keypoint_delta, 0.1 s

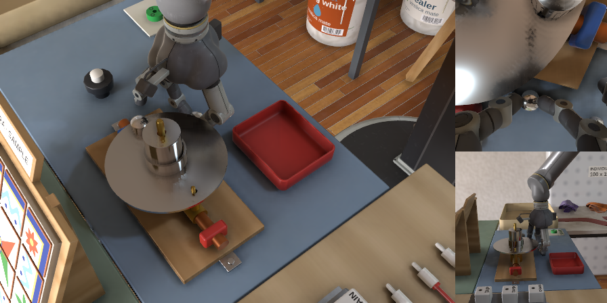R -56 651 558, 0 100 0, -77 0 64, 19, tips 0 -24 175, 30 96 176, 0 19 177, -30 95 176. Camera 1515, 0 80 59, 100 0 0

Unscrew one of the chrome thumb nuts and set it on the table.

R500500499489500510512500491t500505499i500499500m500492497r500500500
